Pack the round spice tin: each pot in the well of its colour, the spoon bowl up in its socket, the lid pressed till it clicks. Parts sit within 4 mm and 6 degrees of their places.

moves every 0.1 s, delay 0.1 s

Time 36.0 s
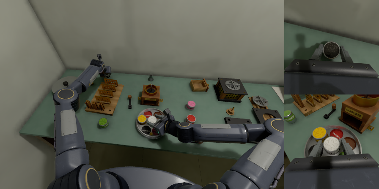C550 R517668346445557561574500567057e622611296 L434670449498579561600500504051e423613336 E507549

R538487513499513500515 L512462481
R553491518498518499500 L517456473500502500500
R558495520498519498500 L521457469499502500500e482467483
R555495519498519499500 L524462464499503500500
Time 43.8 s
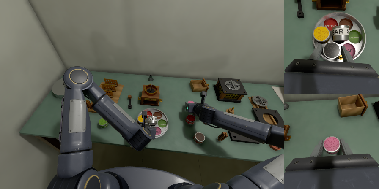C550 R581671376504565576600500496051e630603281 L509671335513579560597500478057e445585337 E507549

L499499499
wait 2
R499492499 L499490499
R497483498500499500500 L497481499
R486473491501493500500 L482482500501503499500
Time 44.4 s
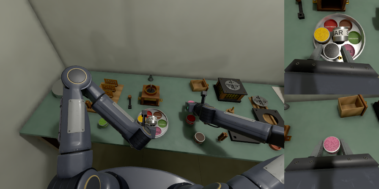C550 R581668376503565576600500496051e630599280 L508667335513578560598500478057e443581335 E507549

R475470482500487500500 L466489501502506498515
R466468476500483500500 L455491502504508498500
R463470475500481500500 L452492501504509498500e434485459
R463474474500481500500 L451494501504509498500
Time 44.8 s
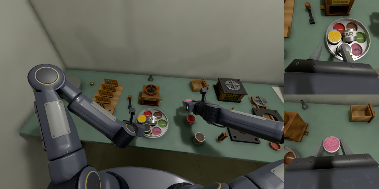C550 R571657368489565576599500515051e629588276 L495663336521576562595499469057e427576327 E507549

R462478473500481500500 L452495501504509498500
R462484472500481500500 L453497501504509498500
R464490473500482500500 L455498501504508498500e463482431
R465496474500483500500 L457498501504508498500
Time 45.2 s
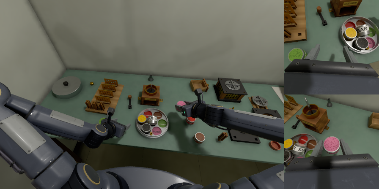C550 R553649356467565569590499544051e623572270 L473661338532571563590498456072e397566295 E507549

R465501474500484501500 L457499501504508498500
R466504474500484501500 L459500500504508498500
R466506474500483500500 L457500501504508499500
R466508473500483500500 L457499501503508499500
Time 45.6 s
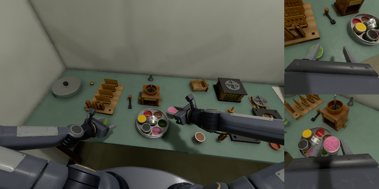C550 R540650347452564560578500562051e622571272 L457661338541567562584499446072e389566275 E507549

R466510472500482500500 L463499500502506499500
R468511473500482500500 L472500499502504499500
R472510477500485500500 L486500499
R479508482500488500500
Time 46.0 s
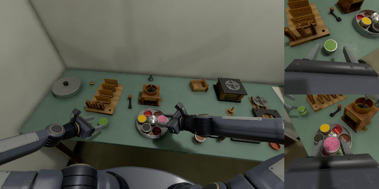C549 R526654336439564546560500580051e620572279 L443661339546564561579500439072e383573254 E507549

R490504490
hold
R500499499 L500499499
hold
R500503499
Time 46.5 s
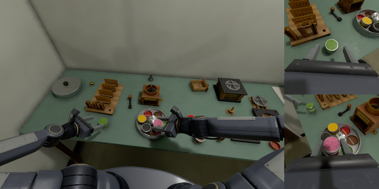C550 R522656333436565541554500584051e619574283 L443661339547564561579500439072e382574253 E507549

R501515498
R501524498
R502525499
R501520499e510533506
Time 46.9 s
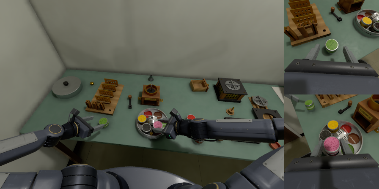C550 R522662333436564541554500584051e622583285 L443661339547564561580500439072e382574253 E507549

R501517499e508528504
R500513499
R500507498
hold
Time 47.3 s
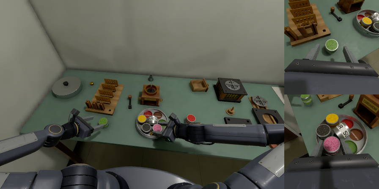C550 R522670333436564541554500584051e626595287 L443661339546564561580500439072e382574253 E507549

hold
R500500499500500500510
R500500499500500500506
hold
hold
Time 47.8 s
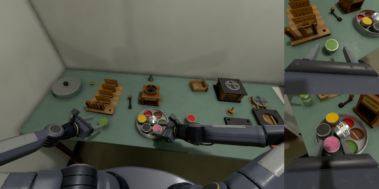C550 R522670333436564542554500584051e626596287 L443661339546564561580500439072e382574253 E507549

R500499499
L504504503
L508511507
L510516510
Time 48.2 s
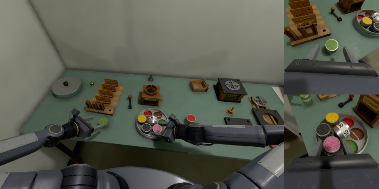C549 R522670333436564542554500584057e626596287 L443662340546564561580500439072e382574255 E507549

L509516510
L508515509
L507513507
L505509505
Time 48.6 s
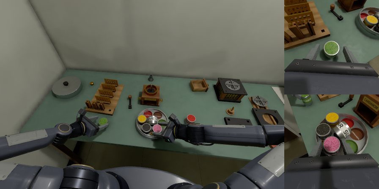C550 R522670333436564541554500584057e626596287 L447669344547564561579500439072e379580266 E507549

hold
hold
L500499498501500500475
hold
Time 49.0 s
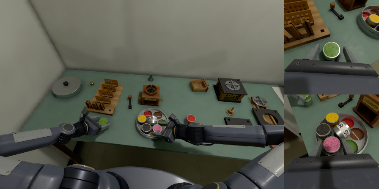C550 R522670333436564541554500584057e626596287 L449671345546564561580500439072e379582269 E507549

hold
hold
hold
hold
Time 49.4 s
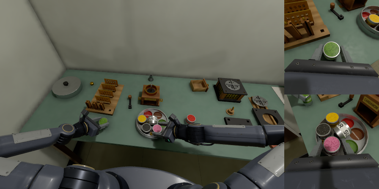C550 R522670333436564541554500584057e626596287 L449671345547564561580500439051e378583269 E507549

L500499500500500500494
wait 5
R501499499 L501499498
hold
R501500499
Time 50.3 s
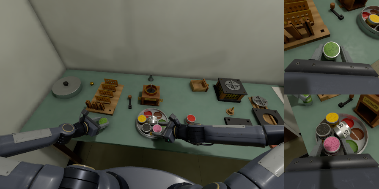C550 R522670333436564541554500584057e626596287 L449671345547564561580500439051e378582269 E507549

hold
hold
R501490499 L500492499
R503480501500501500500 L503483499500501500500
R518476507501506500500 L517476497500503500500
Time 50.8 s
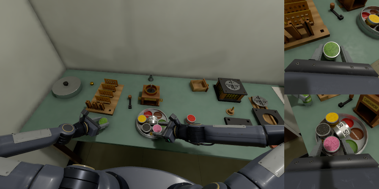C550 R523669332436564541554500584057e626594286 L449670345547564561580500439051e379581268 E507549

R534478514501512501500 L532473496500506500500
R546478518501517501500 L544472494500508500500
R550478520501519500500 L548473494500509500500
R553480521502520500500 L552476493501509500500
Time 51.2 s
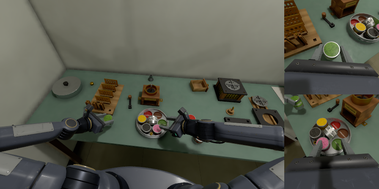C550 R537658339444564554569499572057e627579270 L463659343552564556574500432051e388567275 E507549

R552484521502519501500 L552482493501509500500
R552487521502519501500 L554489493500509500500
R552489521502520500500 L556494493500509500500e533489545
R551493520501519500500 L556499493500509500500e535496548
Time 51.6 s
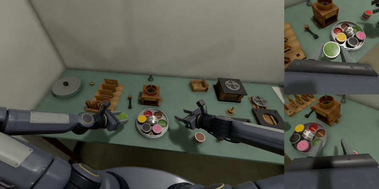C549 R557652347459562567585498553057e628575260 L482652341558564550565500424051e397561287 E507549

R552496519501519501500 L555502493500509499500e536501548
R552497519502519501500 L555504492500510499500e537506547
R553499519502520500500 L554505492500511500500e539510543
R552499519502520500500 L546505493501509500500e535509535
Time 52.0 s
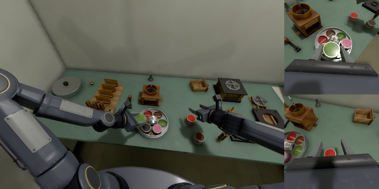C550 R579650355479561577596499528057e630578253 L505653338564564542555500416051e412561307 E507549

R551499518502520500500 L535504494501506500500e529507525
R548499517501519500500 L519502496500504500500
R547498516501519500500
R546498516502518500500e505515506
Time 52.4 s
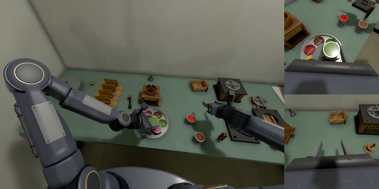C550 R601650363501559581600499499057e633584252 L520655336568564536547500411051e424564318 E507549

R546499516502517500500e505515507
R543499514501514500500e503511508
R533499511501511500500
R518498505501507500500
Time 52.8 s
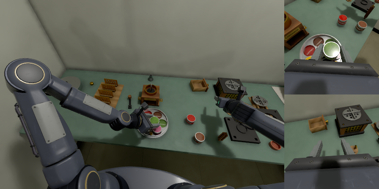C550 R620650370520558579597500475057e634589255 L521655336568564535546500411051e424564318 E507549

R505499501
hold
hold
hold
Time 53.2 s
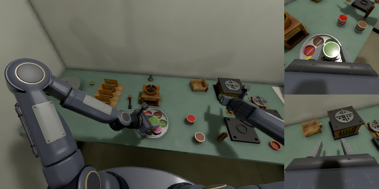C550 R625650371525557578595500469057e635591256 L521655336568564535546500411051e424564318 E507549

hold
R498498499
L498499499
R498498499
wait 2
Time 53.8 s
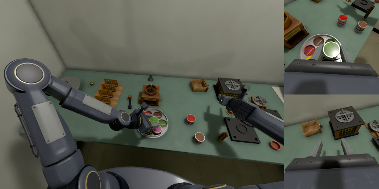C550 R625650371525557578595500469057e635590256 L520655336568564535546500411051e424564318 E507549

L510501506
L522502513
L532505518
L533508518
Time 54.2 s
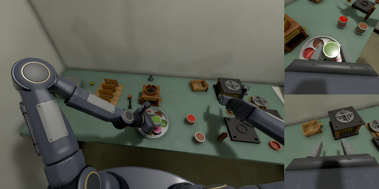C550 R625650371525557578595500469057e635590256 L525656339568564535546500411051e428565320 E507549

L521517512
L507523504
L499523500
L498517499
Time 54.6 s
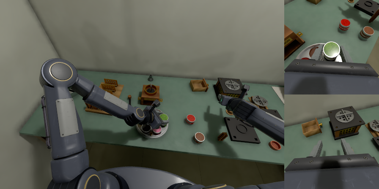C550 R625650371525557578595500469057e635590256 L534664344568564535546500411051e437575330 E507549

L499514499
L499512499
L499507499
hold
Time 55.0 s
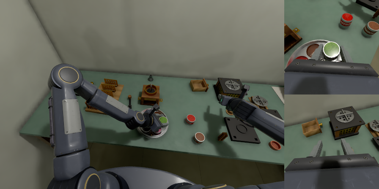C550 R625650371525557578595500469057e635590256 L535669344568564536546501411051e437579333 E507549

hold
hold
L497501499
L497499499498499499510
L498499499498499499507
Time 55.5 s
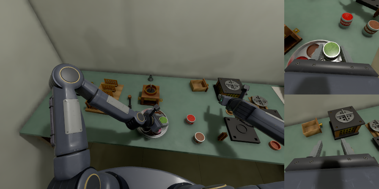C550 R625650371525557578595500469057e635590256 L535669344568564536545502411051e437579333 E507549

L499499499
hold
L499497499
L499489498
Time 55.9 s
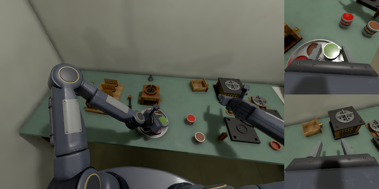C550 R625650371525557578595500469057e635590256 L534669344568565535546500411061e437579332 E507549

L499479499500500499497
L498467500500499500500
L497463502500497500500
L496474503501490501500
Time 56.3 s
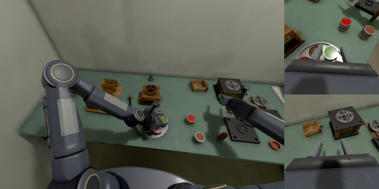C550 R625650371525557578595500469057e635590255 L534661344568564536547500412055e436571328 E507549

L494489505500484501500e519481489
L493499506500481502500e523489496
L493500507499480502500
L492502505498480503500
